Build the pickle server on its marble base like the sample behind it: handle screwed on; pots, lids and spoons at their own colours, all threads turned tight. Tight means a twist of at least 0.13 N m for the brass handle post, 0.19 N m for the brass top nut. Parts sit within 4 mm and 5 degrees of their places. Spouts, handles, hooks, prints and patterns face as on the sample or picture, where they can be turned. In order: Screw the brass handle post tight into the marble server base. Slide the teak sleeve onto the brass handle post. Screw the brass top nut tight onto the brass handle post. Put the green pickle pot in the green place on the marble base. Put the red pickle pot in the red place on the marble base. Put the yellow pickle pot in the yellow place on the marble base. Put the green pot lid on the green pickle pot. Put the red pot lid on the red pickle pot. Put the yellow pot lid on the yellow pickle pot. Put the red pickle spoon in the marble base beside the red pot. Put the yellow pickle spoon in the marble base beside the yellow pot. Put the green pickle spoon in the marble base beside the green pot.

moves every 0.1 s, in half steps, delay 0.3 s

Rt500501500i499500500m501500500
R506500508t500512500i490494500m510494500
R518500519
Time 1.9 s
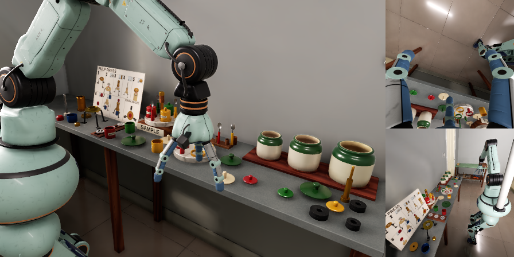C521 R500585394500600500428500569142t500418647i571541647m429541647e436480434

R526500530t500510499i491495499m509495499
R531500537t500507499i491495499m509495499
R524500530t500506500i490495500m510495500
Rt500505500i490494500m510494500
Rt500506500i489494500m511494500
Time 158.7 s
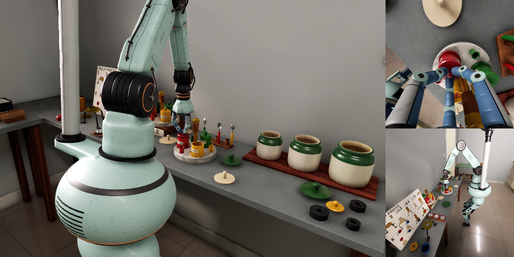C521 R493618543500600500600500494009t500488646i511506646m489506646e481482499

hold
Rt500506497i492495496m509495496
R500500500t500499500i499500500m501500500
R500498500t500498500i502501500m498501500
R500494500t500496500i503502500m497502500
R500478500t500492499i507504499m493504499
R500456500t500492500
R499426499500502500500t500495500
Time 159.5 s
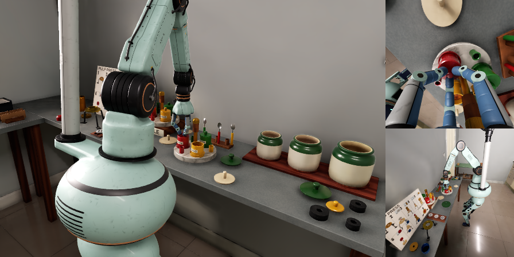C521 R493619543500600500600500494013t500486647i513507647m487507647e481482499

R503400497
R515396484499504501500
R529408467499506501500
R553438440499506501500
R574472416500506500500
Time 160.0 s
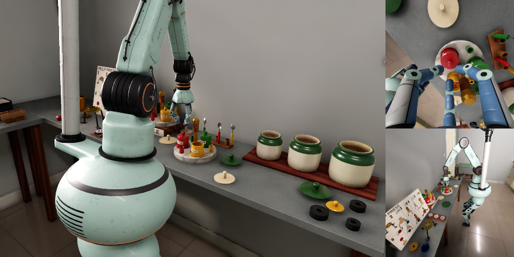C521 R493603543501600500600499493028t500478646i519511646m481511646e477473489

R583500405500506500500
R586516403499506499500
R587526401499506499500
R587528401497506500500
R588528404497506500500
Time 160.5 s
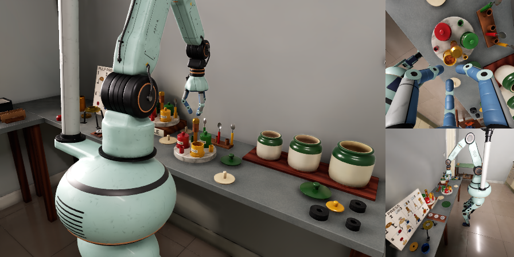C521 R509589525499600501599501487028t500478646i519511646m481511646e478465472

R590530407499506499500
R593530409499506499500
R598530408499506499500
R601530411499506499500
R602530415499506499500
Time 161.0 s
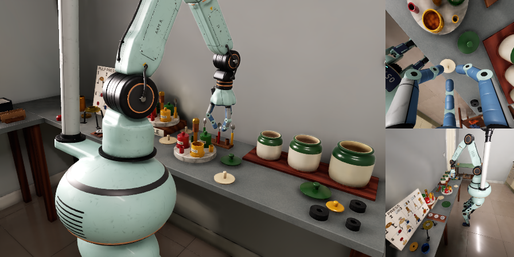C521 R533596499499600501598501482028t500478646i519511646m481511646e489466467

R605530418499506499500
R605530420497506497500
R609530422498506496500
R611530426500506497500
R614530429499506499500
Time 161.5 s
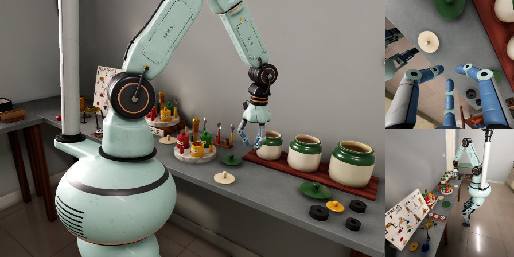C521 R560604475498600501597502476028t500478646i519511646m481511646e507474462

R615532430499506499500
R613534433499506499500
R611538431
R603540437500502497500
R589540446500502497500
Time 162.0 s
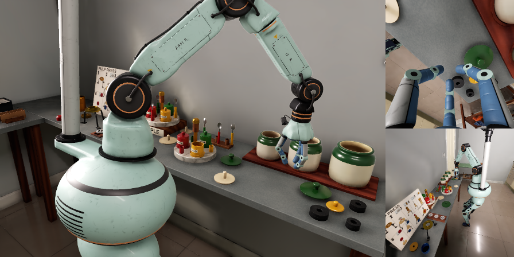C521 R590611456499600500596501471028t500478646i519511646m481511646e527489453

R571540457
R550540470
R529538484
R513532495
R503518500
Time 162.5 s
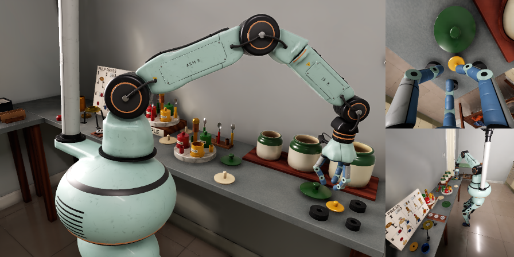C521 R616621440499600500595501468028t500478646i519511646m481511646e543512443

R500510500
hold
hold
hold
R501516501
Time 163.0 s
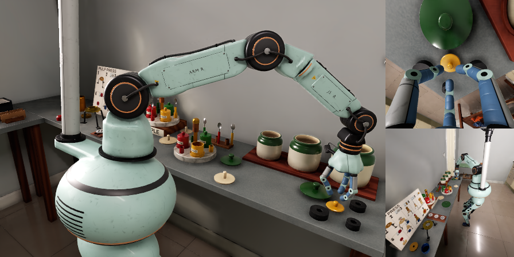C521 R620628438499600500595501468028t500478646i519511646m481511646e546520442

R503534500
R503536500
R500528500
R500518500
R500512500
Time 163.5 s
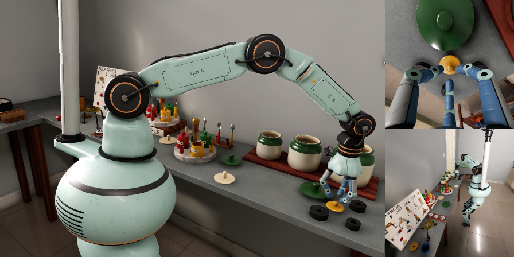C521 R620631438500600500595500468028t500478646i519511646m481511646e547522442

hold
hold
hold
R500500500t500504500i497498500m504498500
R500502500
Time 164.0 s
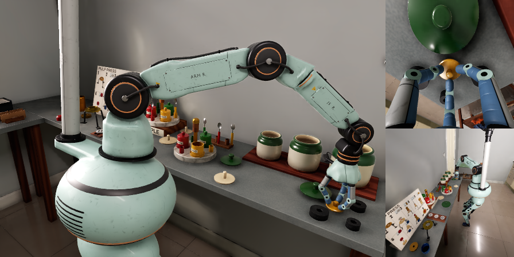C521 R620636438500600500595500468028t500478646i519511646m481511646e548526442

Rt500504500i497498500
Rt500504500i496498500m504498500
Rt500504500
Rt500504500i496498500m504498500
Rt500504500i496498500m504498500
Rt500504500i496498500m504498500
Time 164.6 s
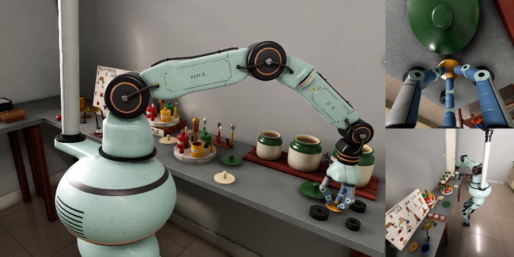C521 R620636438500600500595500468018t500484646i515508646m485509646e548526442

Rt500501500i499500500m501500500
R500498500t500505497i494497496m506496496
R500482500t500510494i488493492m512492492
R496460502500498500500t500512493i484491490m516490490
R480440509500482500500i485491491m515491491
R462430520500466500500
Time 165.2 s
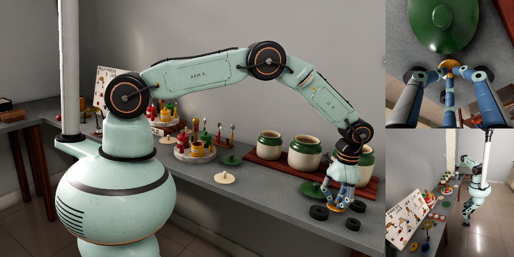C521 R620636438500600500595500468011t500487647i512507647m488507647e548526442

R435434535500452500500
R409444547499446501500m515492491
R396454556499442501500
R391468557500440503500
R386474560500438503500
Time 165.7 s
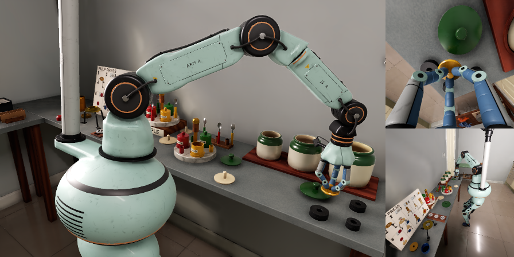C521 R612621442501600500600500491009t500488646i511506646m489506646e541508445

R384476562500438503500
R387476564501440501500
R393476567501442501500
R395476571500440503500
R396476575500438503500
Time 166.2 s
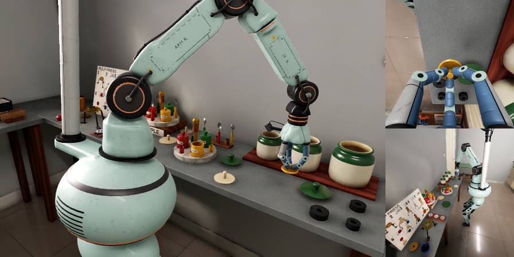C521 R582612457501600499589500546009t500488646i511506646m489506646e523485455

R402476578500440503500
R403476582500442503500
R407476588501442501500
R409476591501444501500
R410478593501466501500
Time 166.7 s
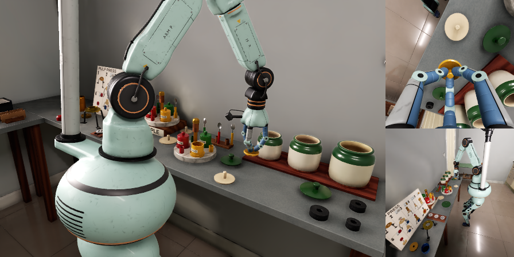C521 R553605477501600500550500587009t500488646i511506646m489506646e504472463

R412480596501488501500
R414488597
R417500595
R426522584
R440540570
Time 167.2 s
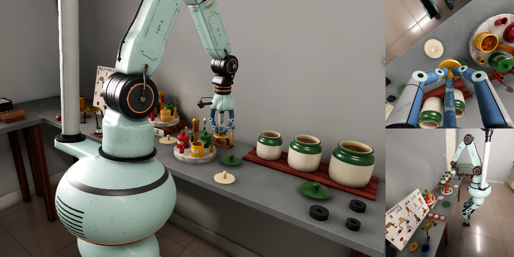C521 R528599501501600500515500599009t500488646i511506646m489506646e487466468

R462552546
R480556525
R493548510
R500532503
R501518501
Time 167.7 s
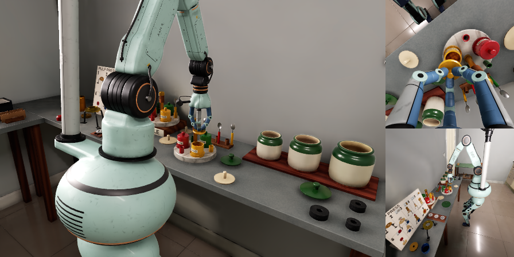C521 R510606520501600500515500599009t500488646i511506646m489507646e484470480

R500508500
hold
hold
hold
R500502500
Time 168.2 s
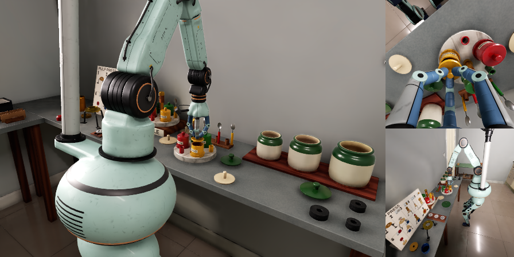C521 R509614522500600500515500599009t500488646i511506646m489507646e487475486

R500506500
R500510500
R500512500
R500518500
R500520500
R501516501
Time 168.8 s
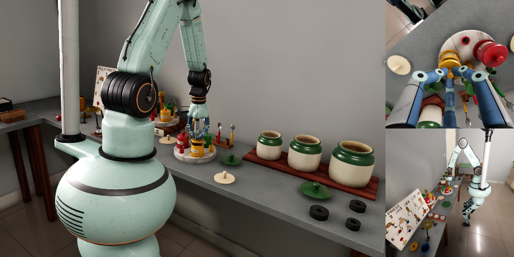C521 R509616522500600500515500599009t500488646i511506646m489507646e488476487

R500510500
R500504500
hold
hold
Rt500505498i493496497m508495496
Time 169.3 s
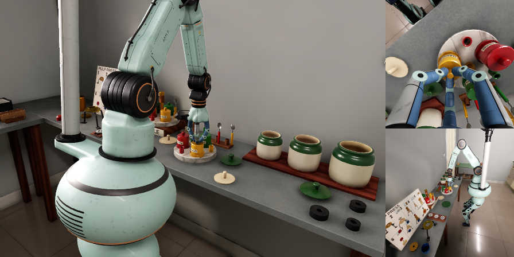C521 R509619522500600500515499599009t500489645i511506645m489506646e490478490

R500498500t500500501i499500500m501500500
Rt500498500i502501500m498501500
R500496500t500496499i503502499m497502499
R500478500t500490499i508505499m492505499
R500454500t500490500i508505500m492505500
R499424499500498500500t500494501i505503501m494503501
R501404499499494501500t500498501i502501501
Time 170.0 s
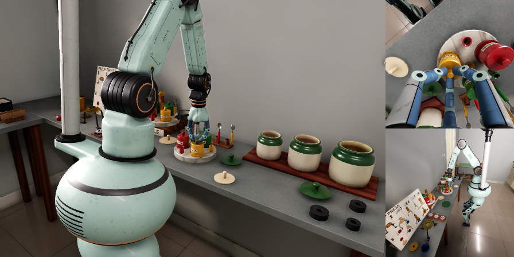C521 R509618522500600500515499599015t500485646i514508645m486508646e489477488

R513402507499494501500
R530420515499494499500
R562458528499492499500
R589492545499490501500
R598516571499490501500
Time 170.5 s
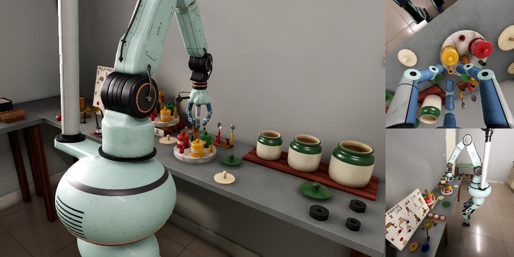C521 R510598522500600501512499599031t500476647i520512646m480512646e482467476

R588528588500490500500
R561532599501490499500
R536530602501492499500
R517530590501494499500
R509532569501496499500
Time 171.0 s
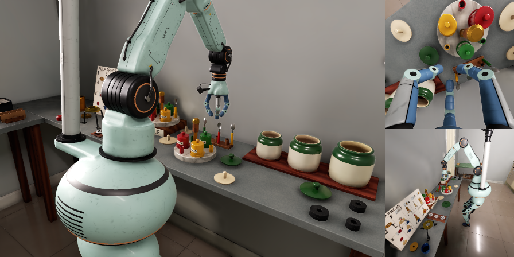C521 R531595537499600499503501600031t500476647i521512646m479512646e492476485

R506532541501496499500
R503528520501498499500
R500518506
R499508501
hold
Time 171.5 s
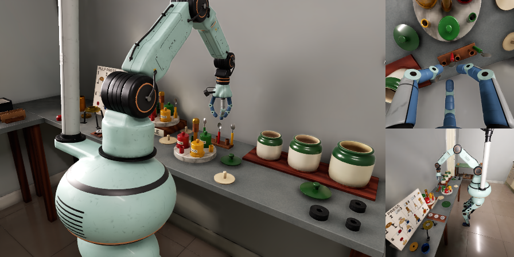C521 R537604558500600499498501600031t500477647i520512646m479512646e498491499

hold
hold
R497518500
R496536502
R496554502
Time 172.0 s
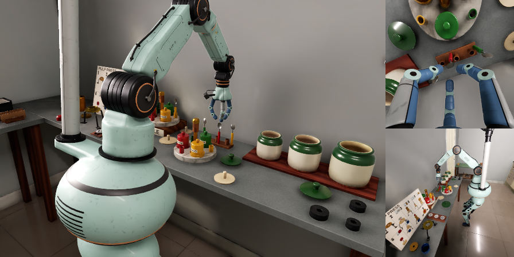C521 R537606559500600500498500600031t500477647i520512646m479512646e498492500

R499562501
R500560500
R500550500
R500536500
R500524500
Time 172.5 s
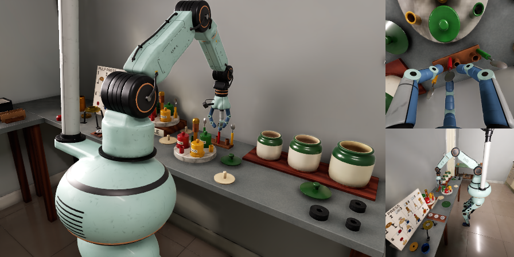C521 R536619559500600499498501600031t500477647i520512646m479512646e500498504

R500512500
hold
hold
R500500500t500505500i496498500m504498500
hold
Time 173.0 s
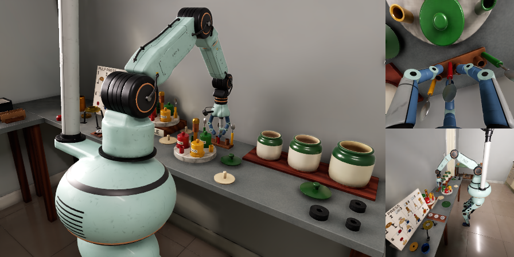C521 R536626559500600500498500600031t500477647i520512646m479512646e502503507

Rt500505500i496498500m504498500
Rt500505500i496498500m504498500
Rt500505500i496498500m504498500
Rt500505500i496498500m504498500
Rt500505500i496497500m504498500
Rt500505500i496497500m504498500
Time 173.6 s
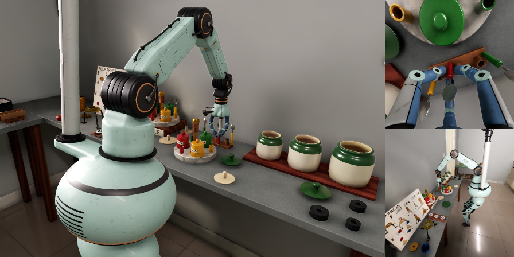C521 R536626559500600500498500600019t500484647i515509646m484509646e502503507

Rt500505500i496497500m504497500
Rt500501499i499499499m501499499
Rt500504497i494497496m505497496
R500498500t500507495i491495494m509494494
R500480500t500507496m509495495
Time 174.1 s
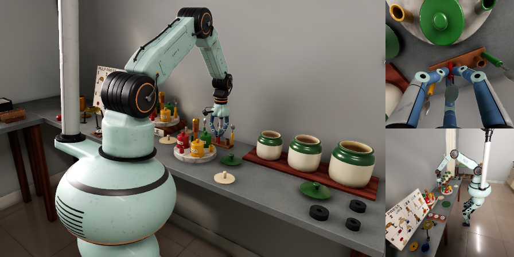C521 R536626559500600500498500600009t500490647i512507647m488507647e502503507

R500456500i492495496
R499430499
R498410493
R495398473
R491400448
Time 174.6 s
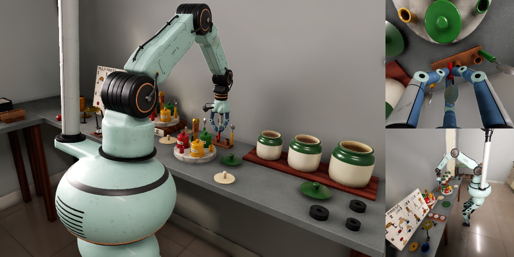C521 R536617559500600500498500600007t500490646i511506646m489506646e500498504

R483426413
R474456388
R455474381
R432486392
R403492425
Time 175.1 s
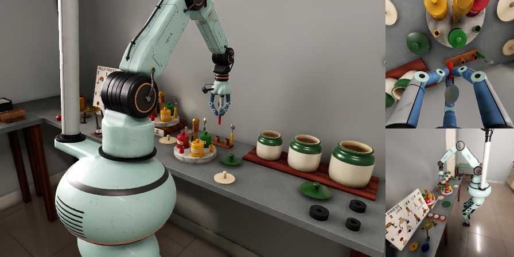C521 R533596545500600500497500600007t500490646i511506646m489506646e494482491

R381492463499506501500
R374498488499534501500
R383510502499558501500
R410538508499544501500
R441564507499518501500
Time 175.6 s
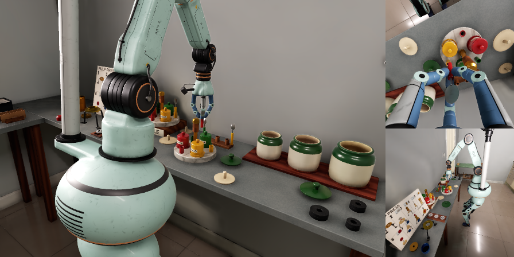C521 R509592524501600500503499600007t500490646i511506646m489506646e481466474

R472574504
R492570500
R499554499
R500534500
R500518500
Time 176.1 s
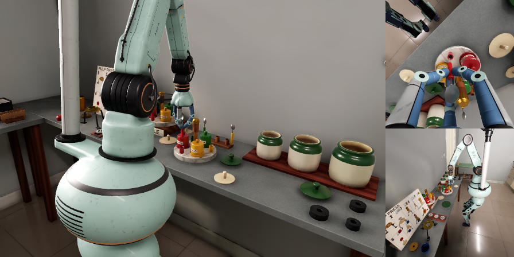C521 R492606525501600499528501596007t500490646i511506646m489506646e477468481

R500508500
hold
hold
R499504501504496501500
R497506500509492503500
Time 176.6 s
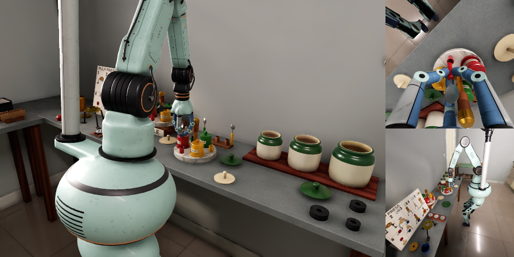C521 R492613525500600499528500596007t500490646i511506646m489506646e479473488

R499508499
R500512500503498500500
R500518500
R500522500
R500524500
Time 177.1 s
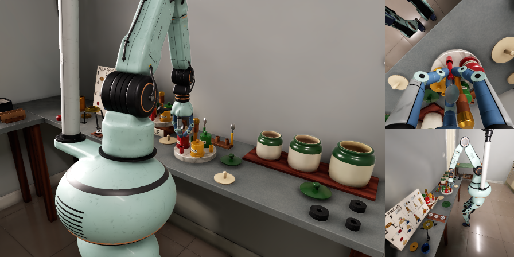C521 R492614525499600503525497597007t500490646i511506646m489506646e480473488

R500524500t500506498m509497496
R500524500
R500522500
R500516500
R500510500
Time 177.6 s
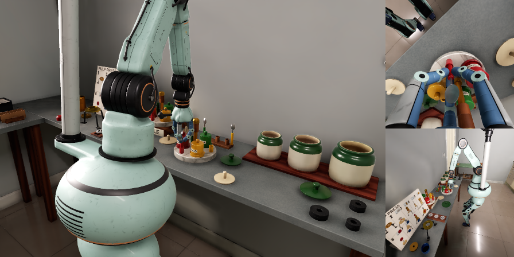C521 R492621525499600504525497597007t500490646i511506646m489507646e482478493

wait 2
R500504500t500504498i494496496m506497497
R500500500t500501499i498499499m502499499
R500498500t500499500i501501500m499501500
R500496500t500497500i503502500m497502500
R500480500t500495500i504502500m496502500
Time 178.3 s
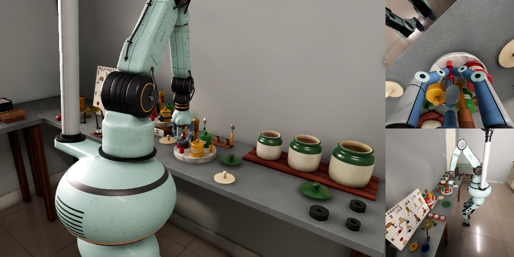C521 R492623525499600504525497597007t500490646i511506646m489507646e483479494

R499458499t500487500i510505500m490506500
R499428499i507504500m493504500
R500406500t500493500
R503396503
R509400505
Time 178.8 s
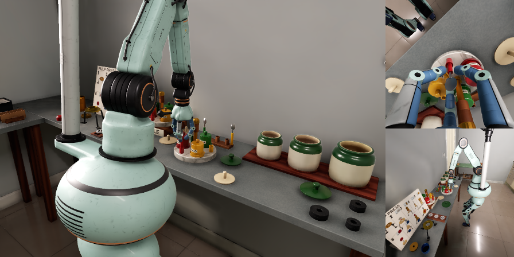C521 R491616525499600504525497597025t500480646i518510646m482511646e481475491

R533422517497504500500
R560452532497510500500
R589482545497520500500
R608504555499528499500
R616516557499532499500
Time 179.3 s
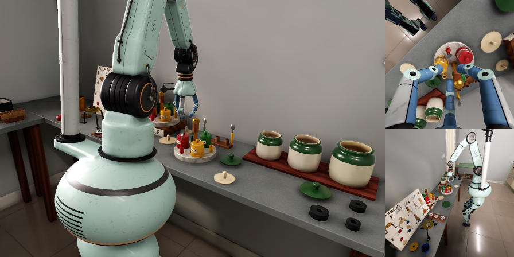C521 R496592527499600503527497596031t500476646i520512646m480512646e474464472

R618520559499534499500
R616522557499534499500
R611524555499532499500
R601526551499530499500
R589530545499526499500
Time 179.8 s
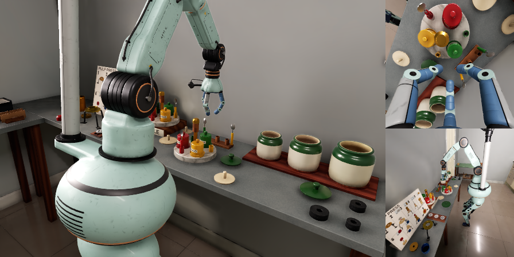C521 R526593543499600501552499585031t500476646i520512646m480512646e488474484

R569536535500516497500
R550538525
R527534515501502499500
R511528505
R501518501
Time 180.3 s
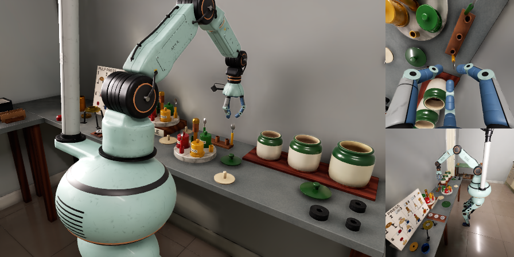C521 R550601554499600499569501572031t500476646i520512646m480512646e503492497

R500508500
hold
R500502500
hold
hold
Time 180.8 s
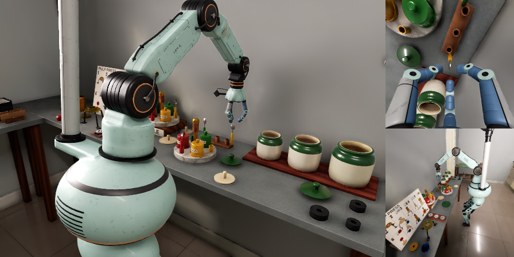C521 R552607556500600500570500572031t500476646i520512646m480512646e506497499

R497516500
R497532500
R499550499
R500560500
R500556500
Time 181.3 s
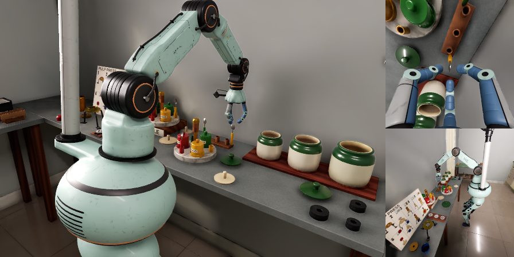C521 R552609556500600500570500572031t500476646i520512646m480512646e506498500

R500546500
R500534500
R500524500
hold
hold
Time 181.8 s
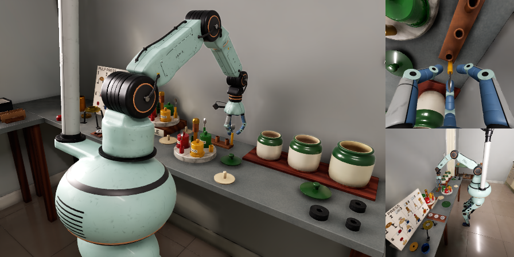C521 R552623556500600500570501572031t500476646i520512646m480512646e509505503

R500500500
hold
Rt500505500i497498500m503498500
hold
R500502500t500505500i497498500
Rt500505500i497498500m503498500
Rt500505500i497498500
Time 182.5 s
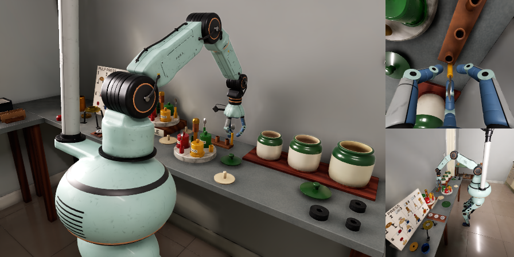C521 R552625556500600500570500572030t500477646i520512646m480512646e510507504

Rt500505500i497498500m503498500
Rt500505500i496498500m503498500
Rt500505500
Rt500505500i496498500m503498500
Rt500505500i496498500m503498500
